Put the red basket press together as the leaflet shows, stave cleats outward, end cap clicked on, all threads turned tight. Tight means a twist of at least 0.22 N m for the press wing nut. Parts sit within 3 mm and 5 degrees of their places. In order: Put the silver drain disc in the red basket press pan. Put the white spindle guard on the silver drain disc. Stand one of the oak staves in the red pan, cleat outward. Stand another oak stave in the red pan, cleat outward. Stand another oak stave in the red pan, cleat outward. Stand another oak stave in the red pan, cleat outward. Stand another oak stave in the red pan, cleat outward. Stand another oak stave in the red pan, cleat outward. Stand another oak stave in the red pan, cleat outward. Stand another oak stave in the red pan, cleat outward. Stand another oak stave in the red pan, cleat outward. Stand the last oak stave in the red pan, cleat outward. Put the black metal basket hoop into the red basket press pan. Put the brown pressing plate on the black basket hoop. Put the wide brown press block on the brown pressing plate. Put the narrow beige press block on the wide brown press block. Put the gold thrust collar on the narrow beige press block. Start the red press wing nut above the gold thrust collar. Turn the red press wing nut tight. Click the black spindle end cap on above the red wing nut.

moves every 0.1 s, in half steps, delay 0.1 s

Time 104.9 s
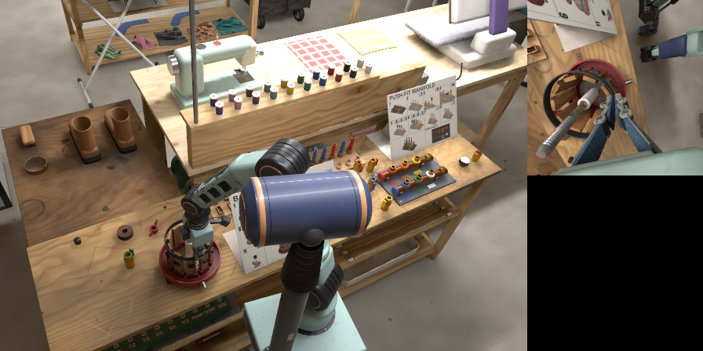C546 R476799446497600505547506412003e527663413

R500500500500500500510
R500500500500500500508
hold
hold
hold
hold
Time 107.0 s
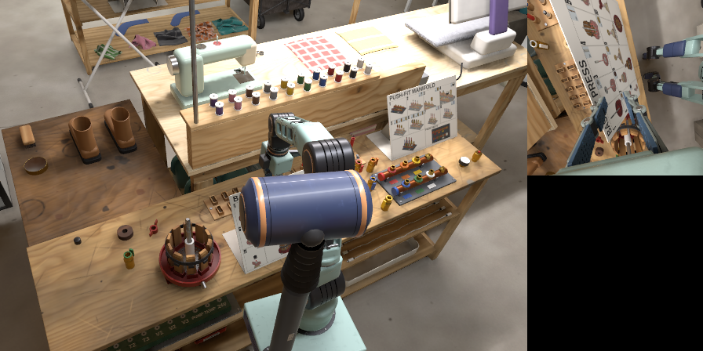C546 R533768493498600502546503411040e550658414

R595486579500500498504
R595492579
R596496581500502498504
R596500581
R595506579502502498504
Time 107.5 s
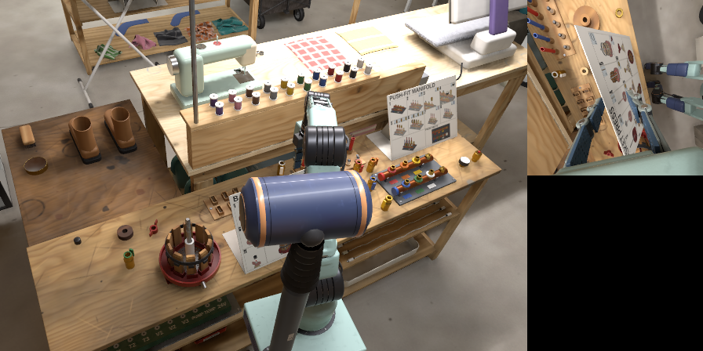C546 R562765517498600501545501411051e551665435

R595510579
R595512579502500498503
R596516581
R593518579500500500504
R591522577500502500500
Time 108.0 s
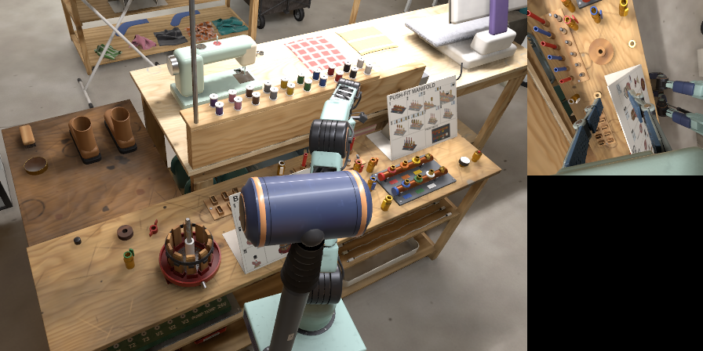C546 R586768537499600500545501411060e558677453

R589530576502502498503
R579548567
R565566556
R548584540
R529594527
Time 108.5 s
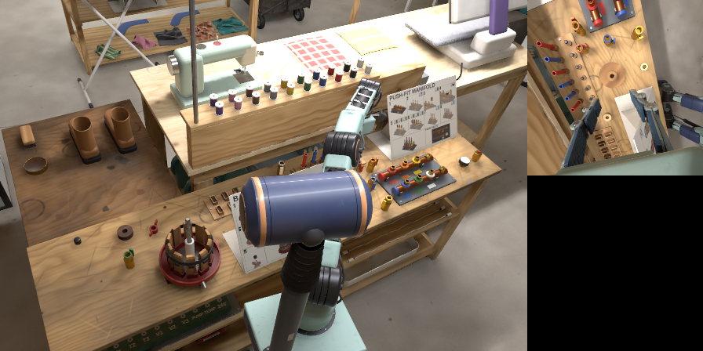C546 R608781554499600500544500410065e574703472

R513596514
R503594506
R498594502
R498594500
R498592500
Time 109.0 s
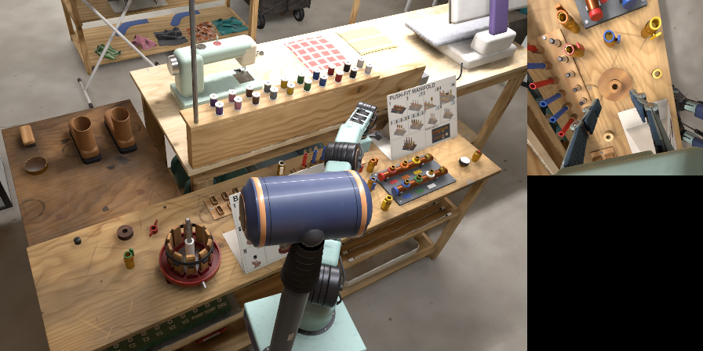C546 R610807557500600500544500410065e577716478

R498586500
R500574500500500500500
R500556500
R500530500
hold
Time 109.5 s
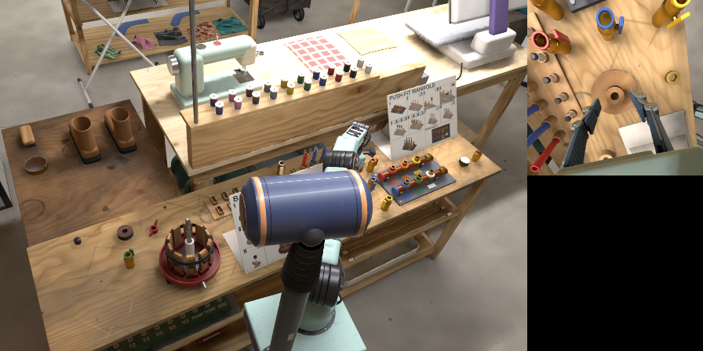C546 R610827557500600500544500410065e578727481

hold
hold
R500510500500500500496
R500522500500500500491
R500526500
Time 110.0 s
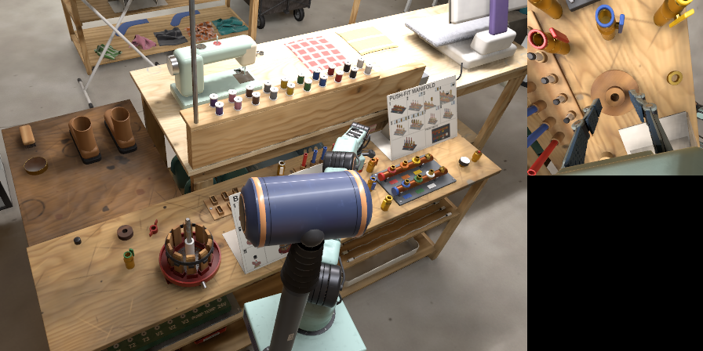C546 R610829557500600500544500410057e578728481

R500522502
hold
R502504500
hold
R500500500500500500476
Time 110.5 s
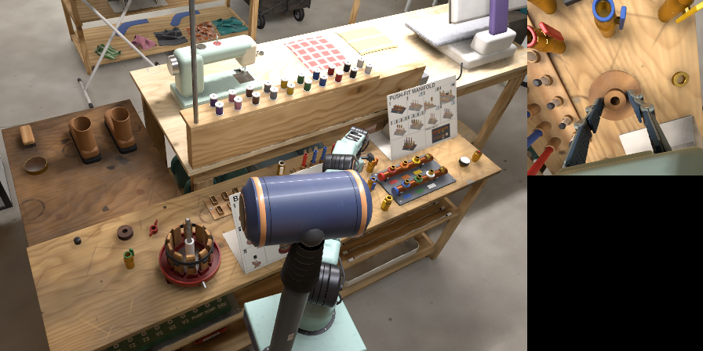C546 R610832557500600500544500410056e579731481

hold
hold
hold
hold
hold
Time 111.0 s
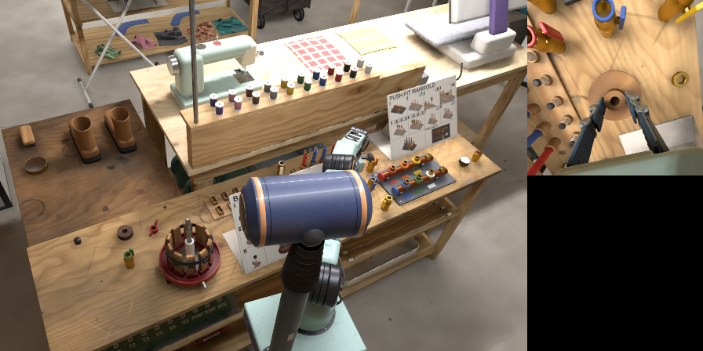C546 R610832557500600500544500410043e579731481

hold
hold
R500468500
R500434500
R500410500
R500406500
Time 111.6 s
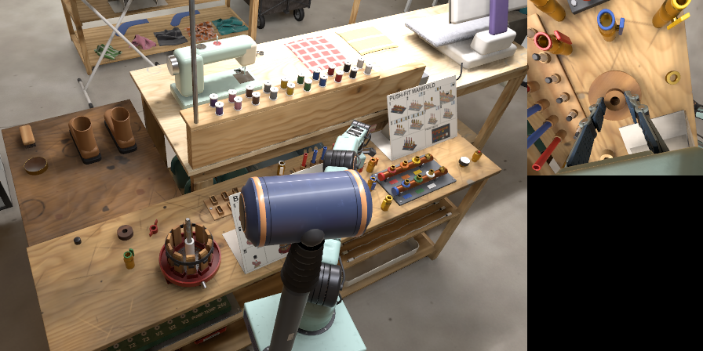C546 R610823557500600501544501410043e578726480

R500404500
R500404500
R500406500
R500406500
R500406500
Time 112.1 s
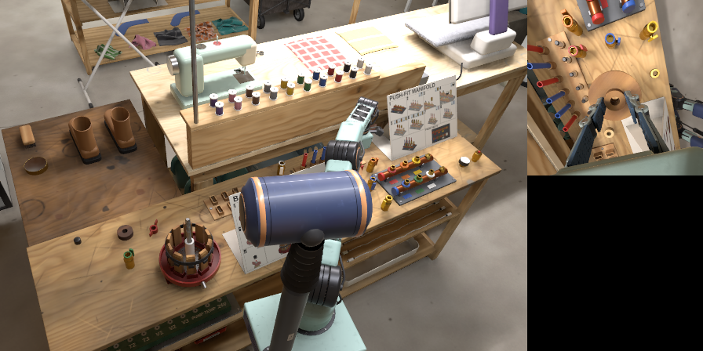C546 R610797557500600500544500410043e577714477

R500404500
R498404498
R493404495
R479406485
R463412474
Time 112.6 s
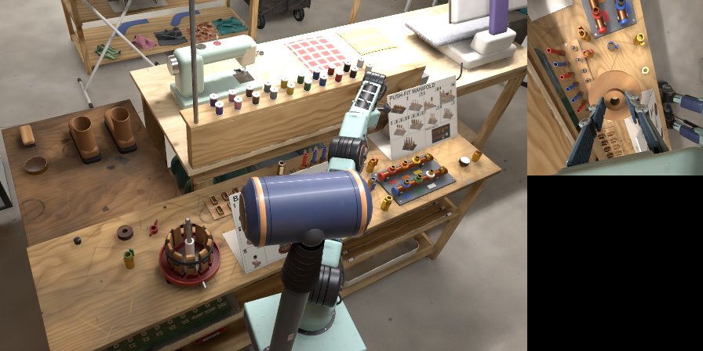C546 R609770556500600500544501410043e579709474

R438430458
R417452446
R404476438
R399492433e429418429
R396502431498498500500e437432430
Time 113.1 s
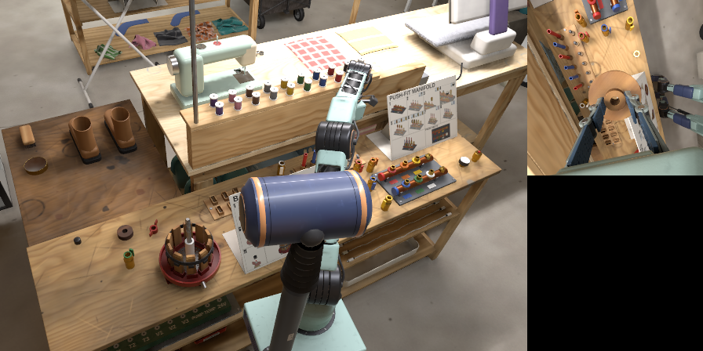C546 R589757543500600501544501410043e564685461

R394502431e449442430
R394502429e457450430
R396502429
R396502431
R395502433498498502500
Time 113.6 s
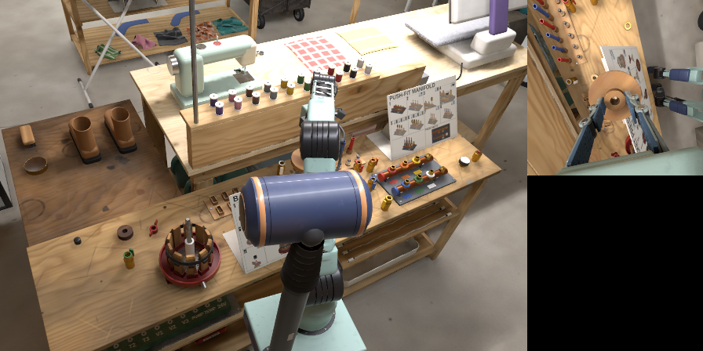C546 R560758524500600501545501411043e550668441

R394504431
R396504431
R394502431
R397502433
R395502433
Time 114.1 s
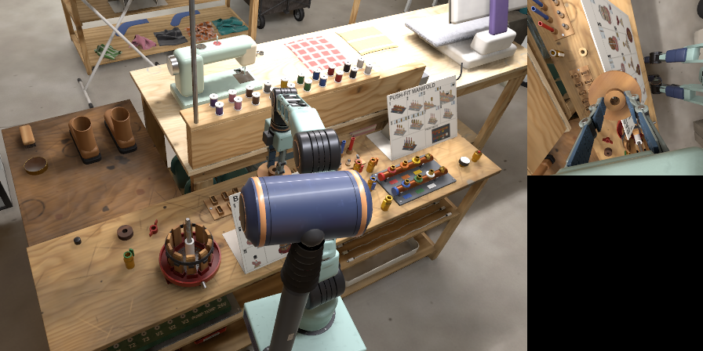C546 R530759505500600501546501411043e545661424

R394502431498498500500
R394504431
R397504433
R396504431
R394502431500498502500
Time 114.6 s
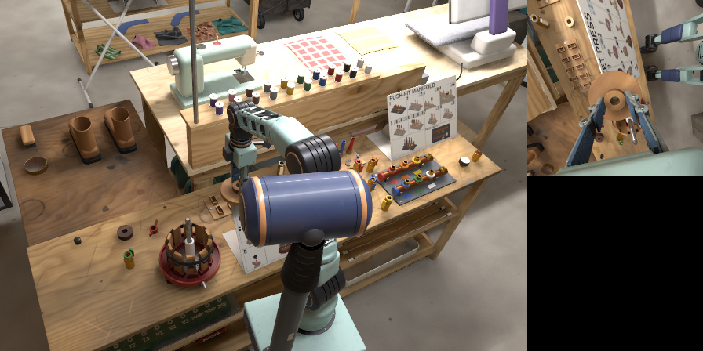C546 R502760486500600500546500411043e542659416

R394502431
R397504433
R404504438
R417504446
R440510460
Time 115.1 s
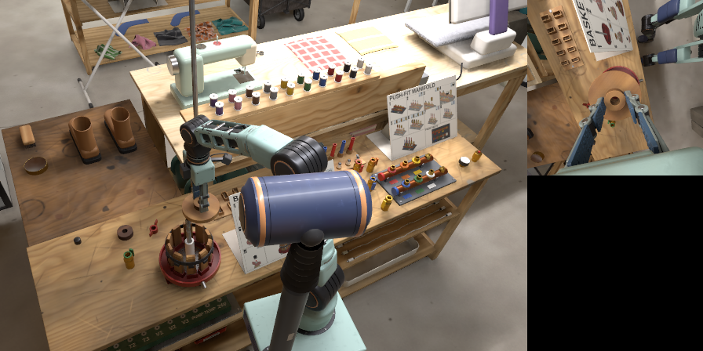C546 R474761468500600500547500412043e535660413

R459518475
R480512489
hold
R502498500
hold
